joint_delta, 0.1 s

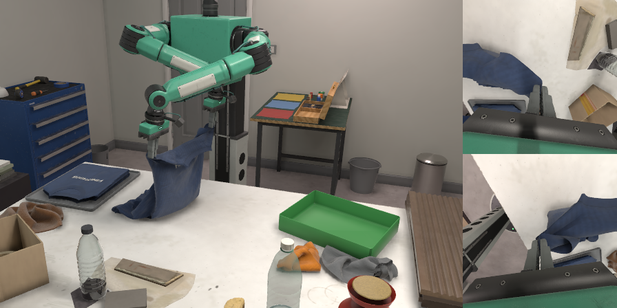R joints 94 -18 -111 102 -87 75 26, 297 171 1153, 0 -15 -99, 100 5 -1, 4. L joints 90 31 -109 72 -77 66 -49, 713 198 1154, 1 -15 -99, 100 6 0, 3. Torso joints 921. Base. Camera 1778 1155 1687, -80 -48 -35, -52 86 2

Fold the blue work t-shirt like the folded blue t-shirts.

R509504512505510508499498 L514501494506509503502498 T490 B500500500
